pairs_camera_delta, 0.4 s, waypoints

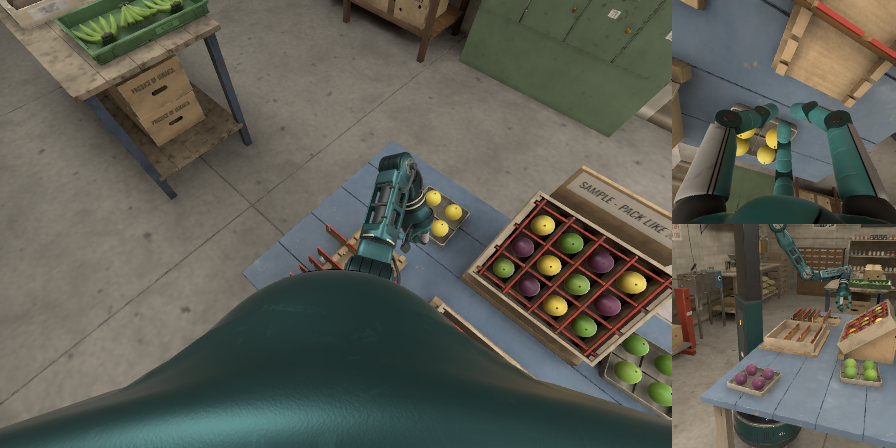R 198 28 840, 8 43 90, -66 -65 38, 18, tips 0 -17 153, 15 9 153, -15 9 152. Base. Camera 868, 0 -47 -88

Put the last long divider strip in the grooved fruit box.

position x=-43 y=+3 z=-3 rotation rx=-5.2 ry=-17.4 rz=-27.5 grip=+1 index index_x=-1 index_y=-1 index_z=-1 middle middle_x=+0 middle_y=+0 middle_z=+0 | base forward=+0 left=+0 turn_left=+0.1
